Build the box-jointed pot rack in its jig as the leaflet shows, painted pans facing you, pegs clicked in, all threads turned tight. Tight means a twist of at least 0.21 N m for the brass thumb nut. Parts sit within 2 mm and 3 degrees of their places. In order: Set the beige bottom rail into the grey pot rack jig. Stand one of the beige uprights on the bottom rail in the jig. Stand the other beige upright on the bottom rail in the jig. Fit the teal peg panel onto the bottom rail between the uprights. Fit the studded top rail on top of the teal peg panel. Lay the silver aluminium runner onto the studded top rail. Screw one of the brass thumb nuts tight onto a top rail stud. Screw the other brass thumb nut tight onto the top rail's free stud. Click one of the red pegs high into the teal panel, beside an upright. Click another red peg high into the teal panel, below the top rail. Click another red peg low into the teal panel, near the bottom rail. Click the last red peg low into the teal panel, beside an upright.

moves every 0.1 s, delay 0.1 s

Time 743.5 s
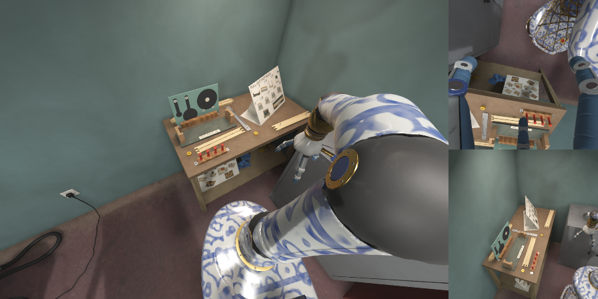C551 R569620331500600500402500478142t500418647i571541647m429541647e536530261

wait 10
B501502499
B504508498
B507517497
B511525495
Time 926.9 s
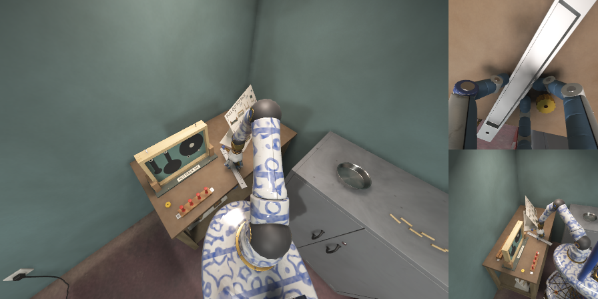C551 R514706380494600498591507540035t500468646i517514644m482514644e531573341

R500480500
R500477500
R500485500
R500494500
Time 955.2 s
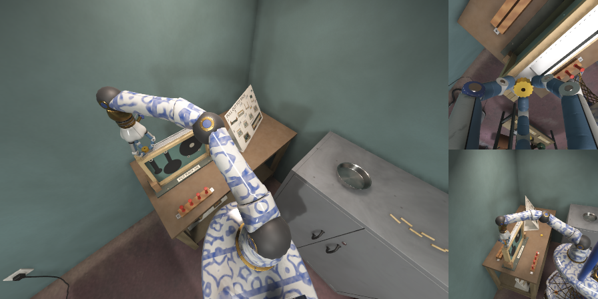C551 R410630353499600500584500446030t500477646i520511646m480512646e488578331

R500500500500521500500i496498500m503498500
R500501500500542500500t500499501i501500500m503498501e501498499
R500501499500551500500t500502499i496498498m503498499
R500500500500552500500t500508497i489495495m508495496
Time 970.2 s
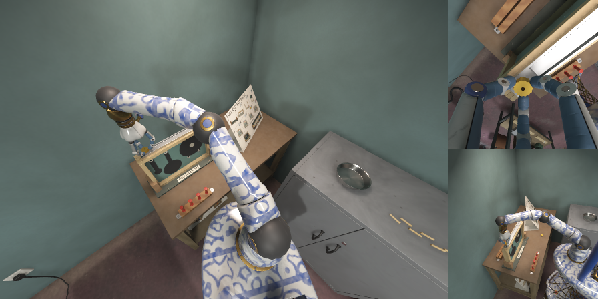C551 R410630353500600500585500448027t500478647i518511647m482511647e488578331

R500500500500552500500t500512495i485492493m511493494
R500500500500552500500t500514494i482491491m514490492e501496497
R500499500500552501500
R500499499500552501500
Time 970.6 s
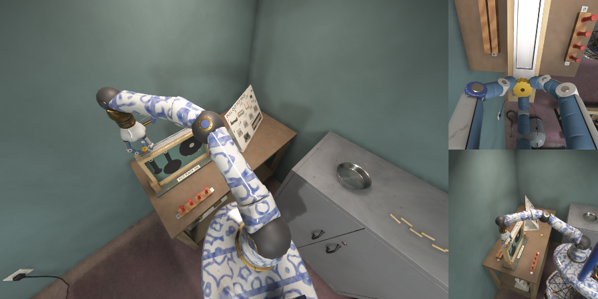C551 R410631353500600500515500401024t500479646i516509646m483510646e488575330

R501499499500552500500
R500499500500552500500i485491491e498497496
R500499500499552500500
R501499500499552500500
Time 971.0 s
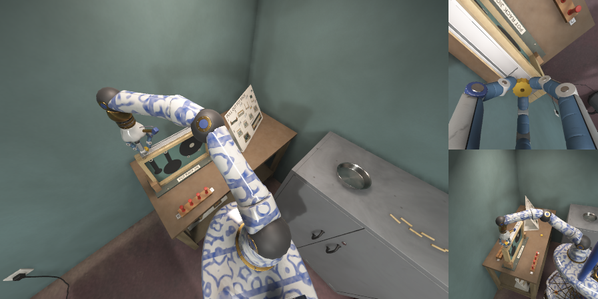C551 R410631353499600500440500420023t500479646i516509646m483510646e488573328

R501499500500552500500
R500499500500552500500
R500499500500552500500e499495496
R500499500500553500500
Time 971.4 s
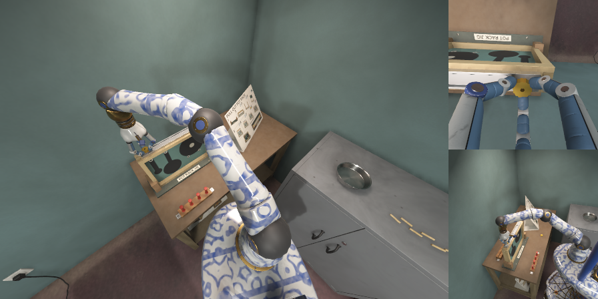C551 R410630353499600500403499477023t500479646i516509646m483510646e487570325

R501499500500552500500
R501499500500552500500
R501499500500552501500e500495496
R500499500500552501500
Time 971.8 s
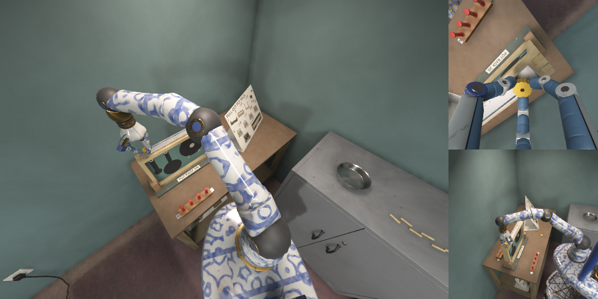C551 R410631353500600500416500554023t500479646i516509646m483510646e486568323

R500499500500552500500
R500499499500552500500
R501499500500552500500
R501499500500552500500e498497496
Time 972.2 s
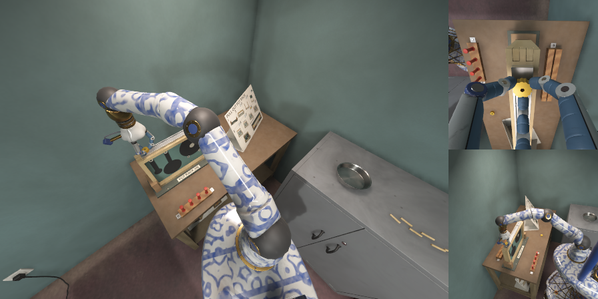C551 R410631353499600500491500600023t500479646i516509646m483510646e485566320

R500499500500552500500
R500499500500552500500
R500499499500552500500
R500499499500552500500
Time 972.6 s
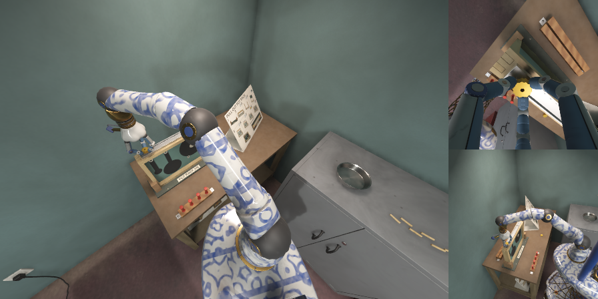C551 R410631353500600500565500576023t500479646i516509646m483510646e484564318

R500499499500552500500i485491492m514490492
R500499499501552500500e498497495
R500499500501548500500
R500499500500530500500
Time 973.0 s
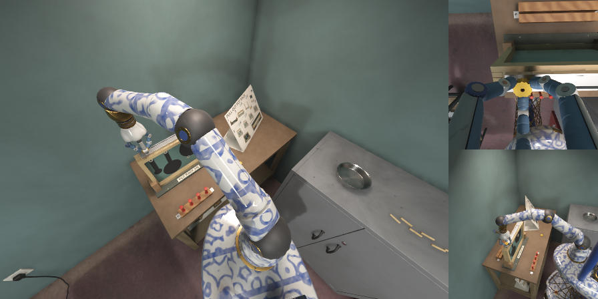C551 R410631353500600500600500507023t500480646i516510646m483510646e482563315

hold
Rt500510495i487493493m512491493
R500499499500500500500t500509496i489494495m510492495
Ri490494495m509493495
Rt500506497i492495496m507494496
R500498500500502500500t500502499i497498499m503498499
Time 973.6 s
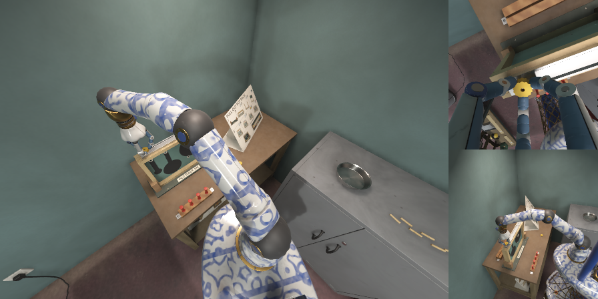C551 R410631353500600500598500480024t500480646i516510646m483510646e482562314

R500498500500503500500t500499500i500500499m499500500
Rt500499500i501501500m499501500
R501499499500497500500t500499500m498501500
R501499500500478500500t500498500i501501500m498501500
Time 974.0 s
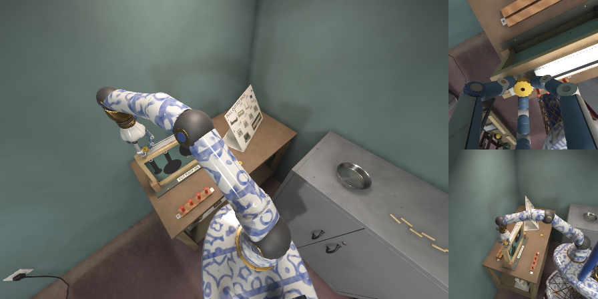C551 R410630353500600500597500477027t500478646i518511647m481511646e482562314

R500499500500458500500t500497500i502502500m497501500
R500500500500449500500
R500500500500448500500t500499500
R500500500500448500500i501500500
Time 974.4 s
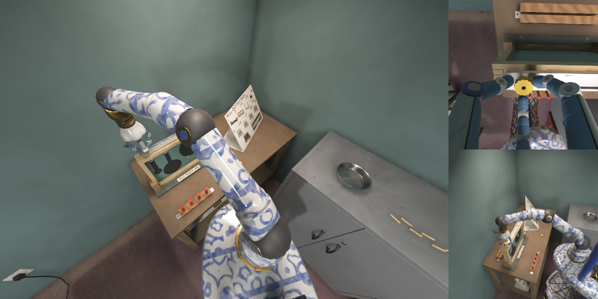C551 R410630353500600500598500520032t500475646i520512647m479512646e483563315

R500500500500448500500i502501500m499501500e505504509
R500500500500448500500t500499500
R501500500500448500500
R500500499500448500500
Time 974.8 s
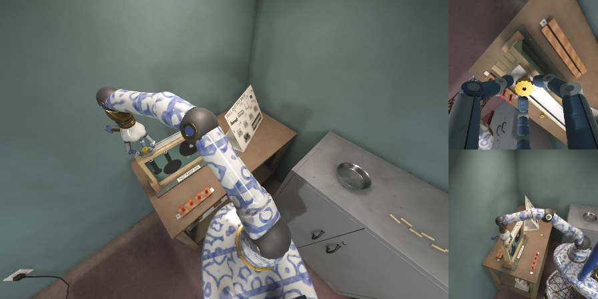C551 R410630353499600500545500589035t500474646i522513647m478513646e484564319

R500500500500448500500
R500500501500448500500
R500499500500448500500e503507508
R500499500500448499500
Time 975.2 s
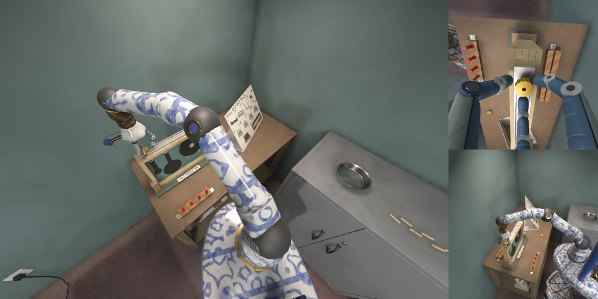C551 R410630353499600500467500594036t500474646i522514647m478513646e486566321

R501500500500448499500
R500500499500447500500
R501500500500447500500
R500500500500448500500e502507507
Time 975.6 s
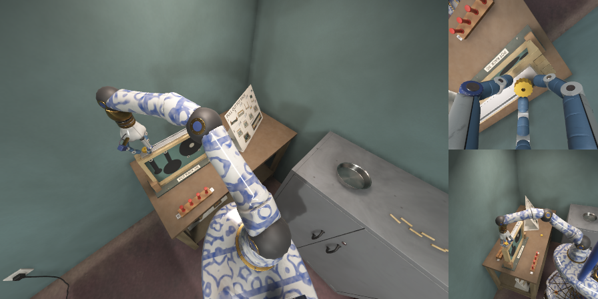C551 R410630353499600500409499541036t500474646i522514647m478513646e487568324

R500500499500448500500
R500500500500448500500
R500499500500448500500
R500499500501448500500e501507507
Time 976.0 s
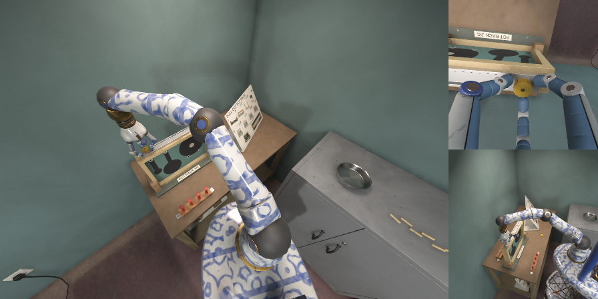C551 R410630353499600500407499463036t500474646i522514647m478513646e488571327

R500500500501448500500
R501500500500448499500
R500500500500448499500
R500500500500448500500
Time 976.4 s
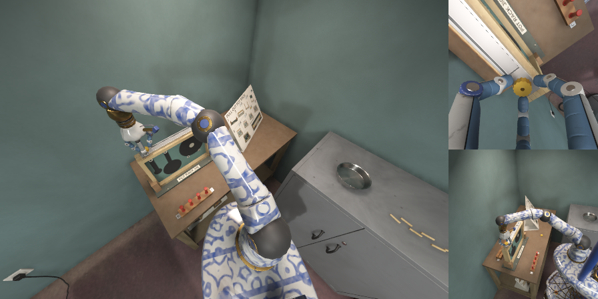C551 R410630353499600500462500407036t500474646i522514647m478513646e488574329

R501500500500448500500
R500499499500447500500e501507505
R499500500500447500500t500503500i497498499m502499500
R500500501500448500500t500505500i495496499m504498500
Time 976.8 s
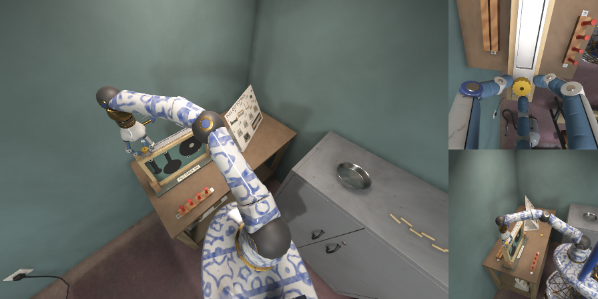C551 R410630353500600499541500409036t500474646i522514647m478513646e488576331

R501500500500452500500i496497500
R501499499500470500500t500505500i496497500m504498500
R500499500500494500500t500499500i496498500m504498500
R500500500500522501500t500499500i500499500m504498500e501500501
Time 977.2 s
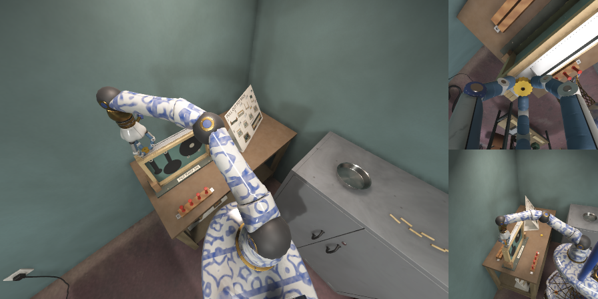C551 R410630353500600499588500452027t500478647i518511647m481511646e488578331

R500501500500543501500t500505498i494496497m505497498
R500500500500552500500t500512495i488494494m509494495
R500500499500554500500t500516494i483492491m513491492e499495497
R500500499500554500500m513490492
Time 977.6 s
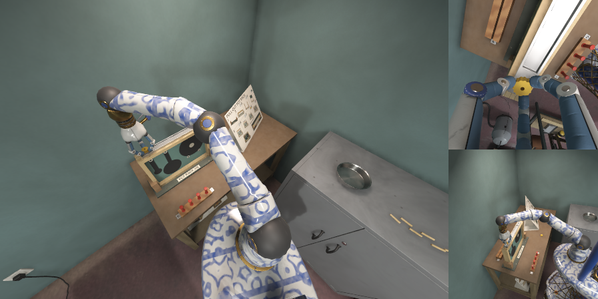C551 R410630353499600500551500414024t500479646i517509646m484510646e488576331

R501499500500554500500
R500499500500554500500t500513494i485491491
R500499500500554500500e498496496
R500500500499554500500
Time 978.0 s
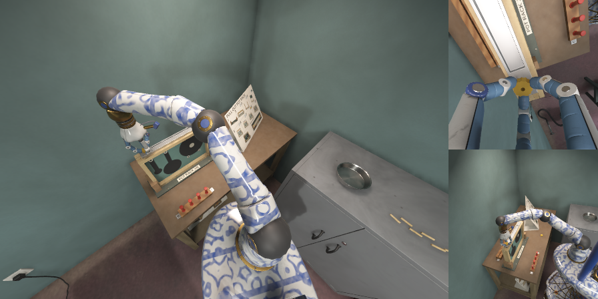C551 R410630353499600500481500402023t500480646i516510646m484510646e488573329

R500499500499554500500
R500499499500554500500
R500499499500554500500
R501499500500554500500e500495496
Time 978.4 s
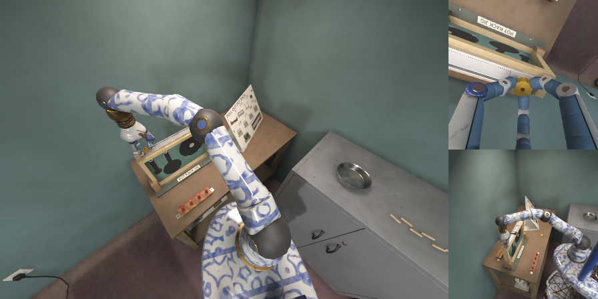C551 R410630353500600500410500457023t500480646i516510646m484510646e487571326

R501499500500550500500
R501499500500531500500
R500499500500511501500
Rt500511495i488492494m511491493
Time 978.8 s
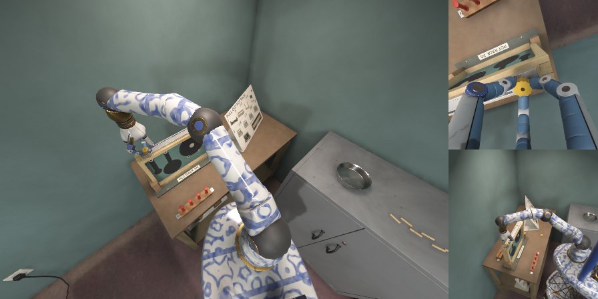C551 R410631353500600500403500523023t500480646i516510646m484510646e487569325

Rt500509496i490493495m508492495
hold
R500499500500503500500t500511495i488492494m511491494
R501499500500519500500t500516493i483489490m516488490
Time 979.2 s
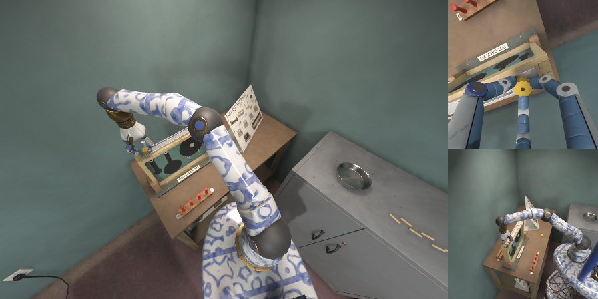C551 R410631353499600500403499524024t500479646i517510646m483510646e487569325

R501499499500536500500i482488490m517487490
R500499499500544500500e498498496
R500499500500542500500t500518491i480487488m519486488
R500499500500526500500t500521489i478486485m522485485
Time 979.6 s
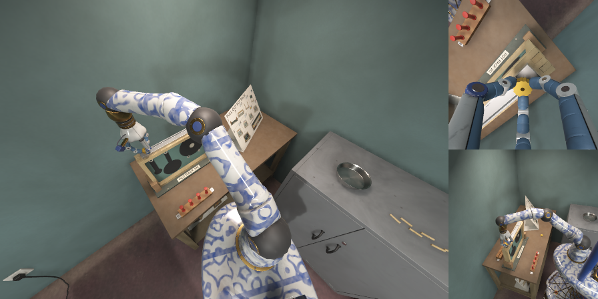C551 R410631353499600500419499558023t500480646i516509646m483510646e486568323

R500499500500509501500t500523488i475484483m524484483
Rt500517492i482488489m518487489
R501499500500500500500t500516492i483489490m516488490
R500499499500503500500
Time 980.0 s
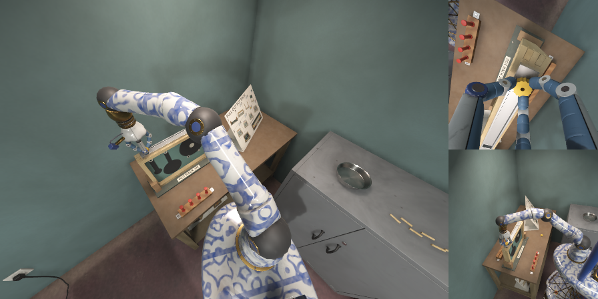C551 R410630353499600500441499581022t500480646i516509646m483509646e486567323

R500499499500519500500
R500499500500536500500
R500499500500544500500
R501499500500542500500t500517492i482488489m518487489
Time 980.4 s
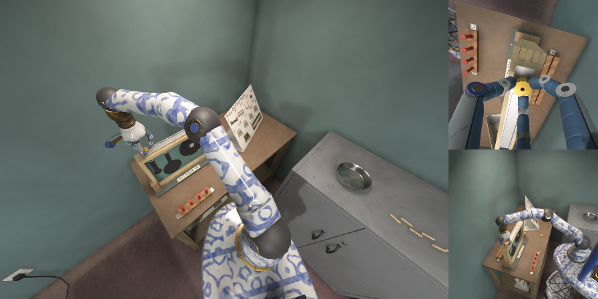C551 R409630353499600500467500594023t500480646i516509646m483510646e486566321

R501499500500526500500t500516492i483488490m516487490
R500499500500509500500
Rt500517492i481488489m517486489
Rt500520490i478487487m519485487
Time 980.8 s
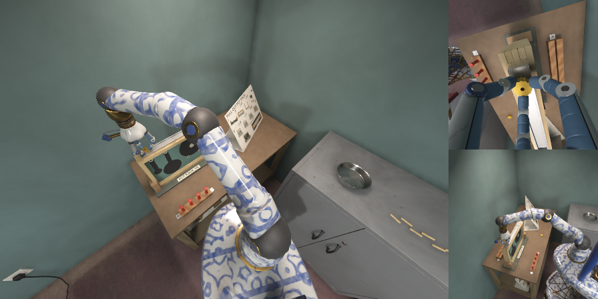C551 R410630353500600500507500600023t500480646i517509646m484510646e485565320

R500499499500503500500t500523488i475485483m523482483
R500499500500520500500e501499500
R500499500500537500500
R500499499500544500500
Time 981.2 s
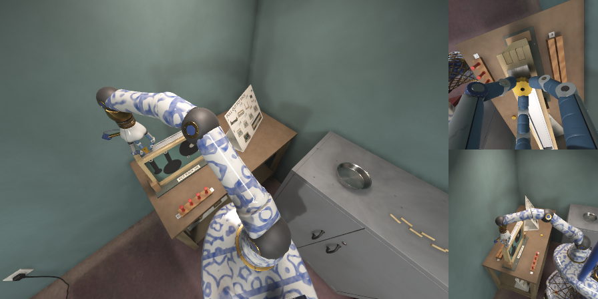C551 R410630353500600500513500599022t500480646i516509646m484510646e485565320

R500499499500542500500
R500499499500526500500i473487483m521480484
R500499500501509500500
Ri472492484m519477484
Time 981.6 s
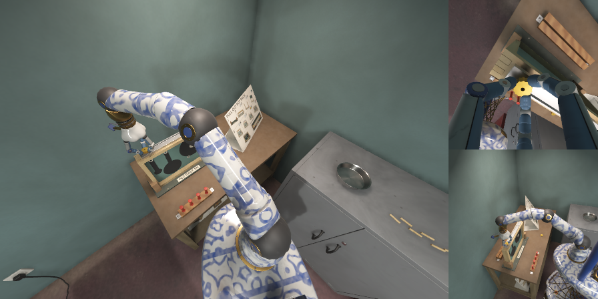C551 R410631353499600500567501575022t500480646i518505646m486513645e484564318

Rm519476483
R500499499500501500500t500524486i471492482m520475481
R501499499500507500500t500525486i469491481m521473480
R501499499500512500500i469492481m522473479
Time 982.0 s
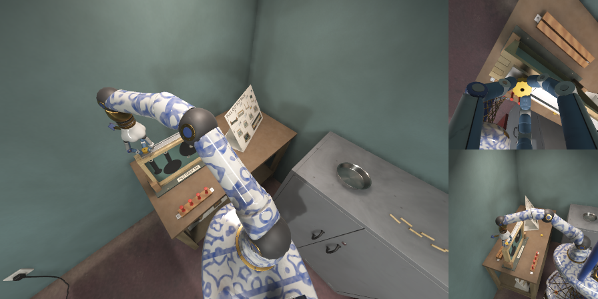C551 R410631353499600500569500572022t500480646i517505646m486513646e484564317

R500499500500514500500m521472479
R500499500500514500500
R500499499500509500500t501525486i469494481m521470479
R500499499500504500500
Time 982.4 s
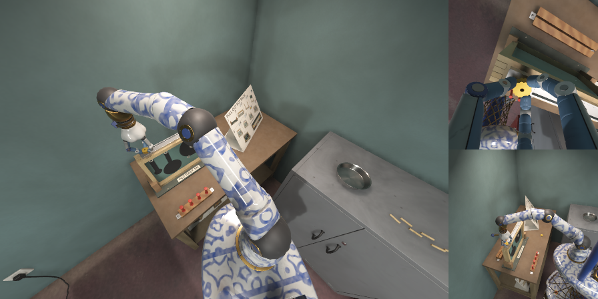C551 R410631353500600500582500558022t500480646i517505645m486513646e483563317

hold
Rt501525486i469494482m520469478
hold
R500499499500505500500t501525486i472490483m520469478
